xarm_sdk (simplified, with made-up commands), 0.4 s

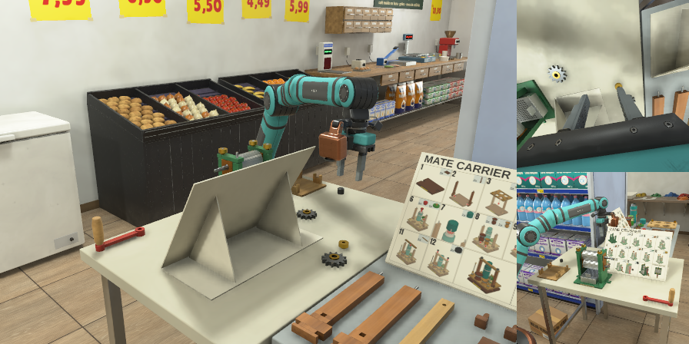R 939 -117 1005, 1 -6 -100, 94 34 -1, 50. Base. Camera 1889 -863 1401, -85 42 -31, 44 90 0
arm.set_servo_cartesian([938.7, -116.8, 1004.7, -179.5, 3.5, 109.6])
arm.set_gripper_position(387)
base.move(0.0, 0.0, 0.0)

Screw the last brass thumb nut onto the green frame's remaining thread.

arm.set_servo_cartesian([992.2, -160.9, 900.5, -180.0, 3.6, 109.6])
base.move(0.0, 0.1, 0.0)
